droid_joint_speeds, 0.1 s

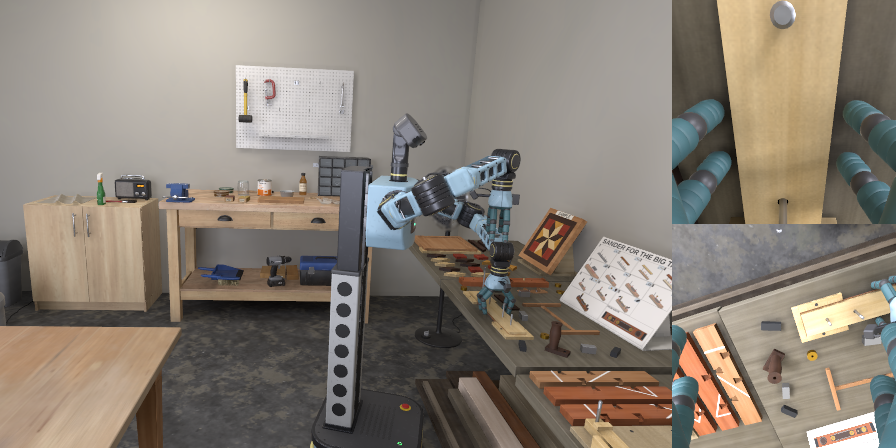R joints 131 63 -102 114 -63 104 143, 386 -251 351, 0 0 -100, 0 100 0, 112, tips 19 -66 131, 19 66 131, -19 66 131, -19 -66 131. L joints 74 10 -97 83 75 -79 92, 437 -22 20, 0 1 -100, -96 -29 0, 70, tips 19 43 132, 19 -43 131, -19 -43 131, -19 43 131. Torso joints 681. Base. Camera 216 -1718 660, -22 95 -21, 97 23 4

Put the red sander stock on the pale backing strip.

[0.00, 0.00, 0.00, 0.00, 0.00, 0.00, 0.00, 0.00, 0.000, 0.000, 0.000, 0.000, 0.000, 0.000, 0.000, 0.000, 0.000, 0.000, 0.000, 0.000, 0.06, 0.03, 0.05, 0.08, 0.04, -0.08, 0.02, 0.34, 0.000, 0.011, -0.001, 0.000, -0.011, 0.000, 0.000, -0.011, 0.000, 0.000, 0.010, 0.000, 0.000, 0.000, 0.000, 0.00]
